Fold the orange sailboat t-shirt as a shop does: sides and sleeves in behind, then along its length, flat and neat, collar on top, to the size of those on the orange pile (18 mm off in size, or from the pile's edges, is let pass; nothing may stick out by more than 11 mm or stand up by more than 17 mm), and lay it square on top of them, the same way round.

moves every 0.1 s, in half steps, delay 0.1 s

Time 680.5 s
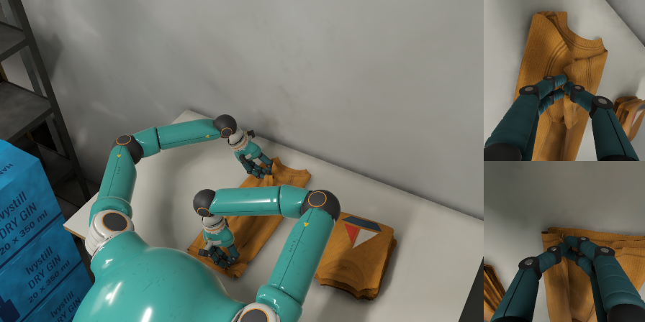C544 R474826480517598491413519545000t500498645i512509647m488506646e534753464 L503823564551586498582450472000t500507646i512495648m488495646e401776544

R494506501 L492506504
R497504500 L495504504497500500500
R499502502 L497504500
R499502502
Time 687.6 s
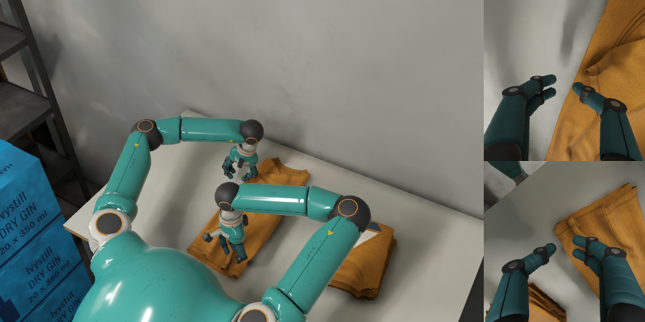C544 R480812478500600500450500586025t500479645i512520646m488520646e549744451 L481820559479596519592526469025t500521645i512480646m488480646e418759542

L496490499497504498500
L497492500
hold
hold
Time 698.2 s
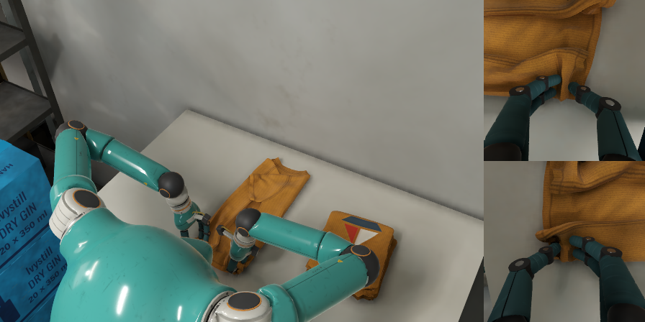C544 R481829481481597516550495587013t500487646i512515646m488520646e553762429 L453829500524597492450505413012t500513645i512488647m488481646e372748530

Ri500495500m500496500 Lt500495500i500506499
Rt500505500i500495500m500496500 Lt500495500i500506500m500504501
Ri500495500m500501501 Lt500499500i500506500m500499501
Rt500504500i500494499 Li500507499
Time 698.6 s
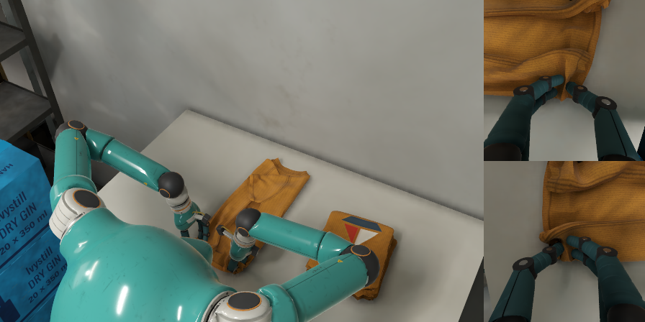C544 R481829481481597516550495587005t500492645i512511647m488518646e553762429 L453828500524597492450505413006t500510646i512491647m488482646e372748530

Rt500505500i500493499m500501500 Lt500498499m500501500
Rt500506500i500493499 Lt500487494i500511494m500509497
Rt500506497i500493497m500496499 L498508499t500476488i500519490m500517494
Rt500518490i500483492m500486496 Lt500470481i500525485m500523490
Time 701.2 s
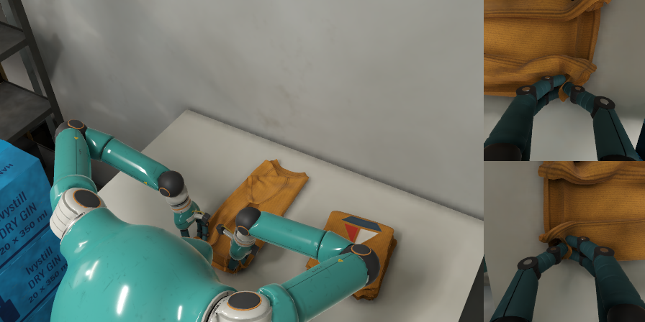C544 R481827481481597516550495587000t500498644i512509648m488511644e553760429 L452827500523597491451504413000t500505644i512494647m488488645e372747530

R504476505 L501478506
R505474506e504476505 L503474507
R505472506 L504472508
R507470510 L506470509
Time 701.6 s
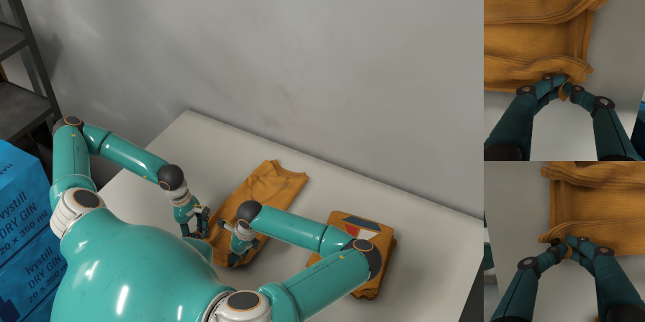C544 R482821482481597516550495587000t500498644i512509648m488511644e554756430 L453821502523597491451504413000t500505644i512494647m488488645e371743530

R508468513 L506468512502500501500
R510468517 L508468516e504474501
R510468517 L512468518
R512466518 L512466518
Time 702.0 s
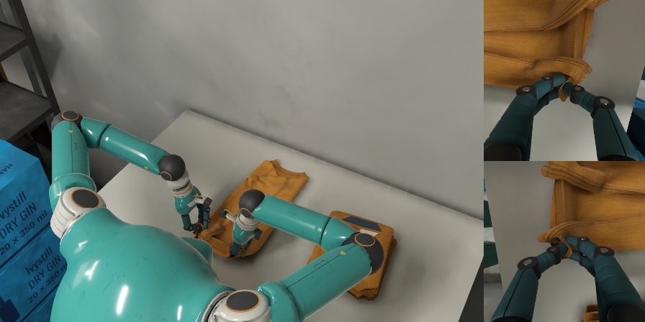C544 R484814485481597516550495587000t500498644i512509648m488511644e554753430 L455815505523597492450505413000t500505644i512494647m488488645e371740530

R512470518500500500500 L512470518
R512470521 L513468519
R512472521 L512472521
R514472522501500498500 L512472521501500498500t500475484
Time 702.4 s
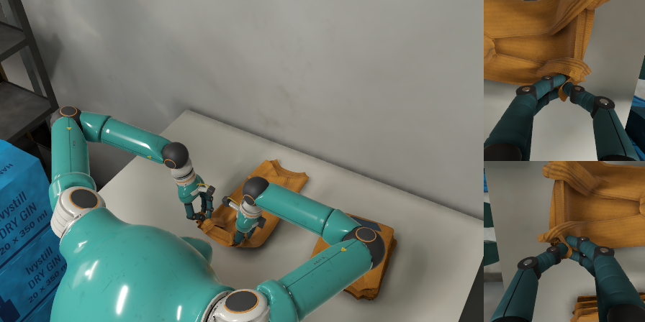C544 R487807490481597516550495587000t500498644i512509648m488511644e554747431 L458807509523597492450504413000t500505644i512494647m488488645e372735530

R513472524 L514472522
R514474525 L514474525
R516476526 L514476525
R518476527 L516476526
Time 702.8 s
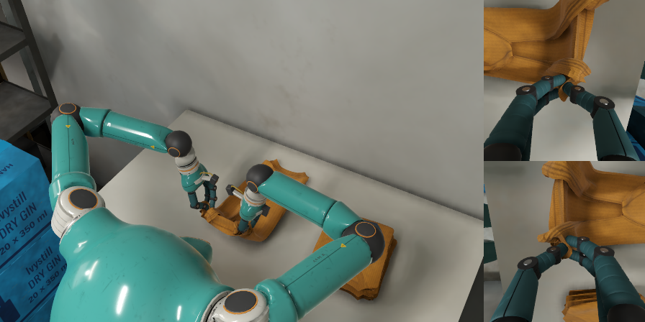C544 R490802494482597517550495587000t500498644i512509648m488511644e554745432 L460802514524597492450505413000t500505644i512494647m488488645e373733530

R516476529503500500500 L518476527503498500500
R516478526 L516478526
R514482522 L512482521
R510488517 L510488517
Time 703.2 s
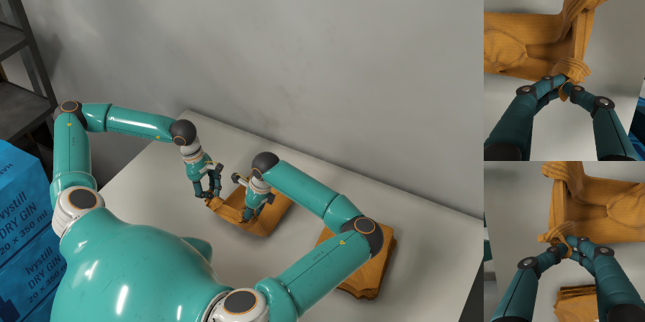C544 R493796500482597518550494587000t500498644i512509648m488511644e553742433 L464797519524597494451506413000t500505644i512494647m488488645e375732531

R506492512 L508492513
hold
R502500501
hold
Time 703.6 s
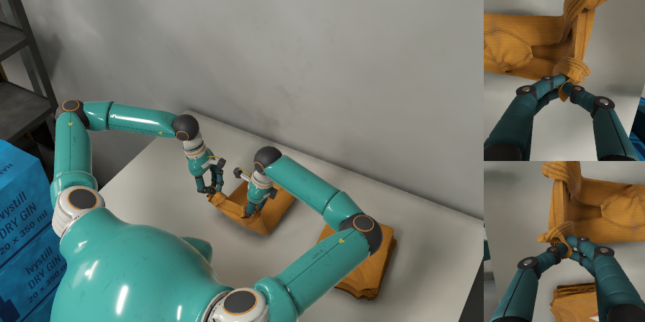C544 R495795502482597518550493587000t500498644i512509648m488511644e552741434 L465795521524597494451506413000t500505644i512494647m488488645e376731531

L500500500
R500500500
R500498500 L500498500
hold
R500498500e505498506 L500498500e499498504
R500498500501500498500e510506510 L500498500e499504509
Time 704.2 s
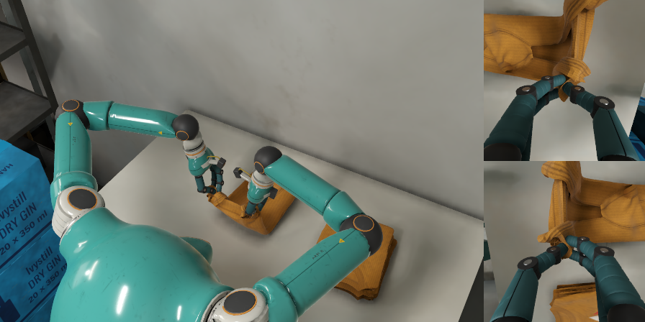C544 R495795502482597518550493587000t500498644i512509648m488511644e553741434 L465795522524597494451507413000t500505644i512494647m488488645e377731531

Re514516515 Le497514510
R500492503e514514515 L502492501e497516510
Re513520516 Le497520510
Re513524516 Le499524512
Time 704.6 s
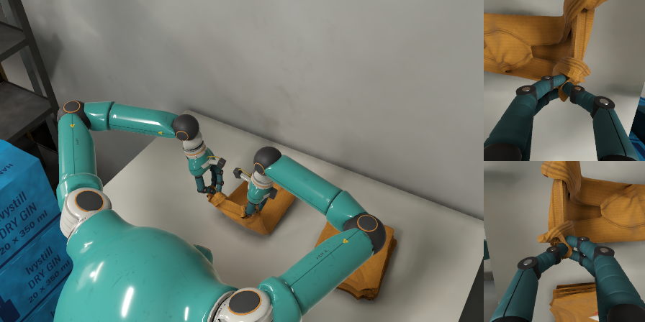C544 R495795502483597518550493586000t500498644i512509648m488511644e555744437 L465795521524597494451506413000t500505644i512494647m488488645e377734533

Re513526516 Le499528512
Re512528518 Le500530510
Re510528517 Le501532508
R501498498e508528516 L500498500e501532508
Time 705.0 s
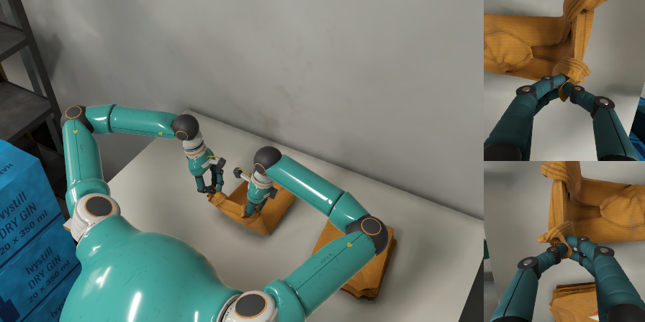C544 R495795502482597518550493586000t500498644i512509648m488511644e558751441 L465795521524597494451506413000t500505644i512494647m488488645e377741536

Re507528515 Le503534507
R500500500e504528515 Le504536508
Re501526516 Le505536506
R500500500e501526513 L500500500e505534506
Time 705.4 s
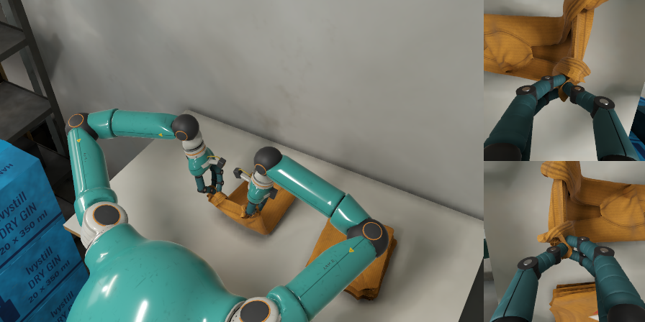C544 R495795502482597518550493587000t500498644i512509648m488511644e559756444 L465795521524597494451507413000t500505644i512494647m488488645e377747537

Re500524510 Le507532505
R502500501e499518509 Le507528505
R502502501e499516509 L502502501e504522505
Re498514506 L502502501e505518503
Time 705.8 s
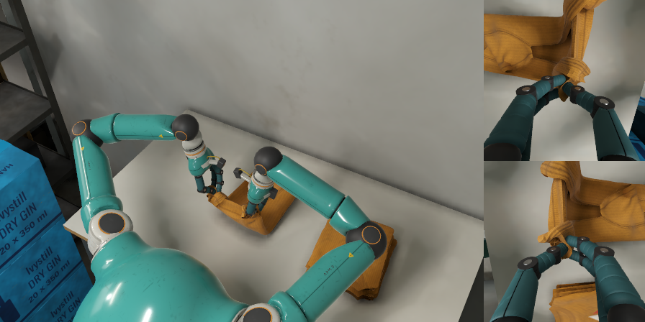C544 R495794502482597518550493586000t500498644i512509648m488511644e559761446 L465795521524597494451507413000t500505644i512494647m488488645e379754538

Re498512506 Le505518503
R500502500 L500502500
hold
hold
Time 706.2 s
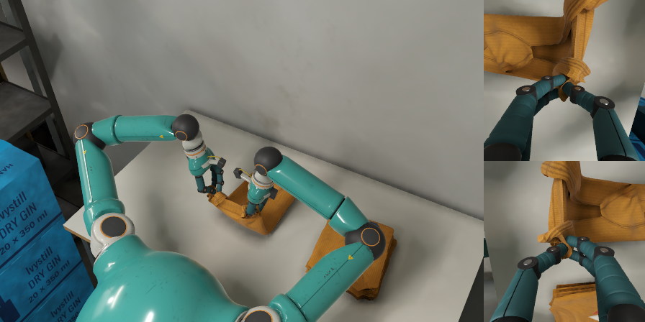C544 R495795502482597518550493587000t500498644i512509648m488511644e559763447 L465795522524597494451507413000t500505644i512494647m488488645e380757539

hold
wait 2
R504500505 L504500505
R506498512 L506496512
R511494520 L510494517
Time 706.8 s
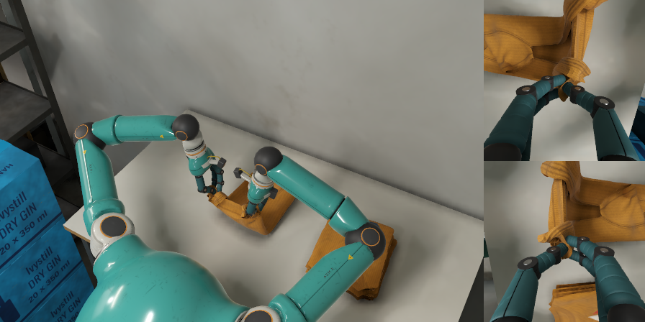C544 R495795503482597518550493587000t500498644i512509648m488511644e559763447 L465795522524597494451507413000t500505644i512494647m488488645e380757539

R514492525 L515492523501500498500
R518494530 L518492530
R521494537 L522492535
R522496538 L522494538501500498500
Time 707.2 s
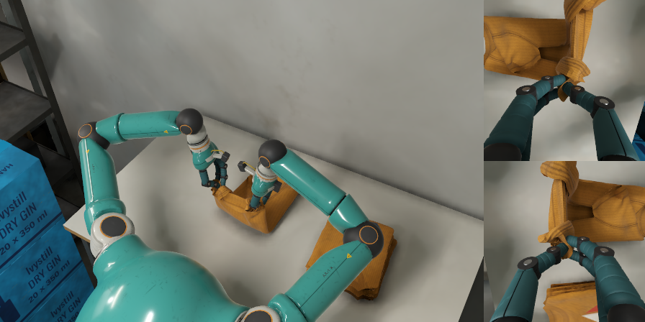C544 R499793509482597518550493587000t500498644i512509648m488511644e557763449 L469793528524597494451507413000t500505644i512494647m488488645e384758540

R524498539501500498500 L524496539
R524498539 L524498539
R523500541 L524500539503500500500
R523506541503500500500 L522504538504500498500
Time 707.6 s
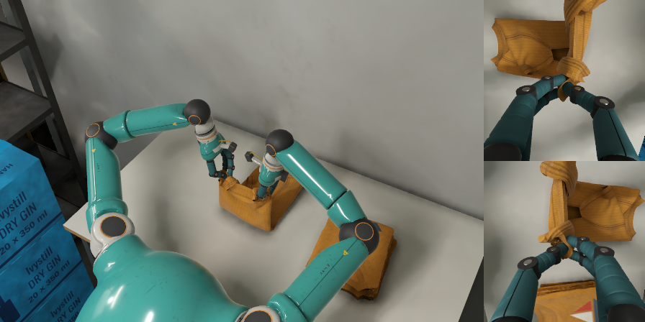C544 R504792517483597518549492587000t500498644i512509648m488511644e555763451 L474792536525597494451508413000t500505644i512494647m488488645e389760542

R524510539 L523508536
R525514537504500498500 L523514536503500500500
R525516537 L522518538503500500500
R524520539 L523522536
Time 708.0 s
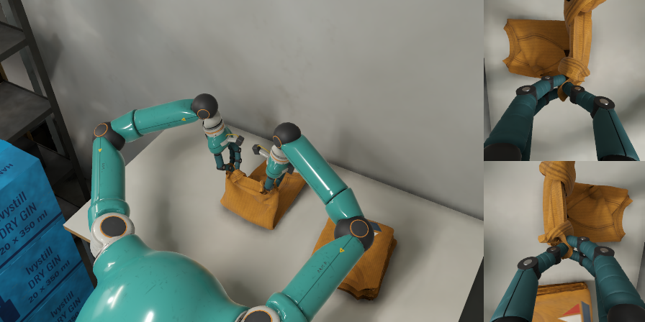C544 R509795526484597520549490587000t500498644i512509648m488511644e553764454 L479794544526597496451510414000t500505644i512494647m488488645e393762543

R522524538501500498500 L522522535504500498500
R522524535504500498500 L521522532
R521522532 L521522532
R520524531 L521524529501500498500
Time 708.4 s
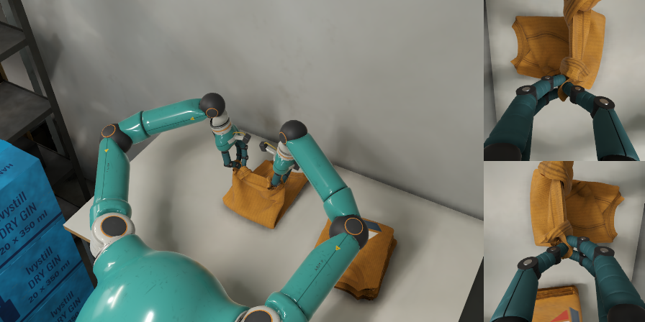C544 R514799534485596522549489586000t500498644i512509648m488511644e550766456 L484799552527596498451512414000t500505644i512494647m488488645e398764544

R520526531503500500500 L518526530504500498500
R518526530504500498500 L516528529
R519528528 L518528527
R518530527 L517528524501500498500
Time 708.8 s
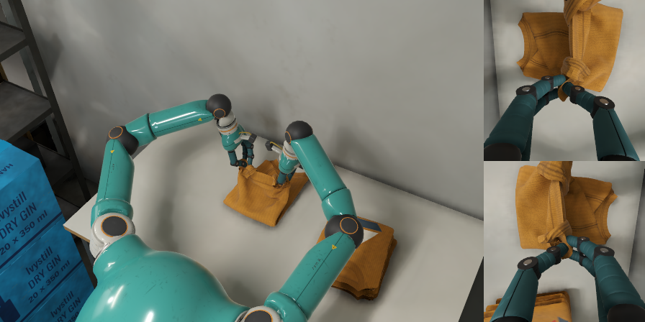C544 R518805540485596523549487586000t500498644i512509648m488511644e548769459 L488805558528596499451513414000t500505644i512494647m488488645e401768545

R516530526504500498500 L516530526504500498500
R516530526 L516530526
R514530525 L515530523504500498500
R514530522501500498500 L512530521
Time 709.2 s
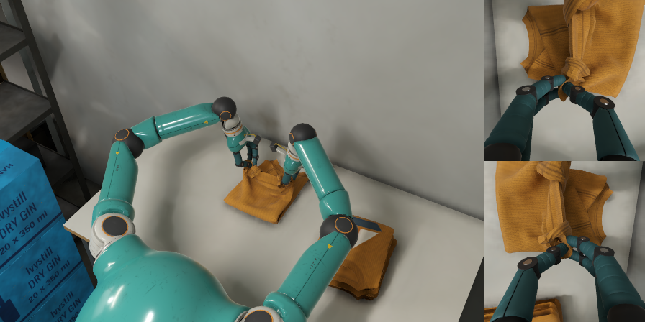C544 R522811546486596524549485586000t500498644i512509648m488511644e546771460 L492810563528596500451515414000t500505644i512494647m488488645e404770545

R512528521 L512530518
R510524517503500500500 L511524515
R508522513 L508520513
R506516509 L506516509501500498500
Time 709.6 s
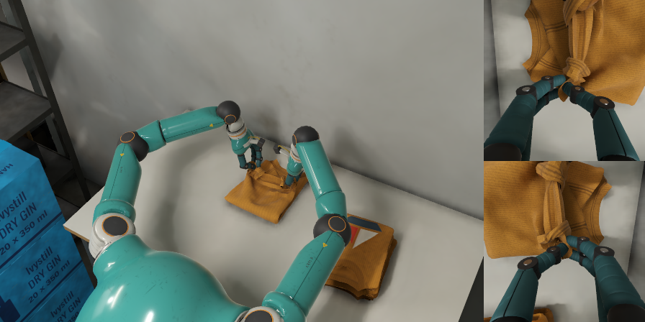C544 R525817550487596526548484586000t500498644i512509648m488511644e542774463 L495817568529596502451516414000t500505644i512494647m488488645e407773545

R503512507501500498500 L504512505
R502506504 L500506503
hold
hold
